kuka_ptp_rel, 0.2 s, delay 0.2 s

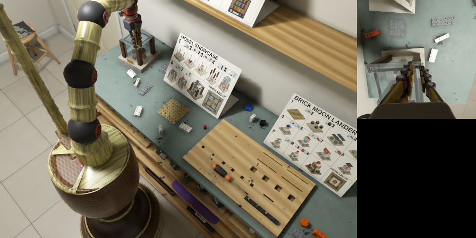R joints -41 28 23 69 -1 60 117, 555 455 189, 2 0 -100, -97 -26 -1, 15. Torso joints 216. Base. Camera -65 -753 1298, 35 47 -81, 79 -61 -1

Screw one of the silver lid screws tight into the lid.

PTP_REL {A1 0.00, A2 0.03, A3 0.00, A4 0.00, A5 0.00, A6 -0.06, A7 -1.55}
GRIP(0.7)
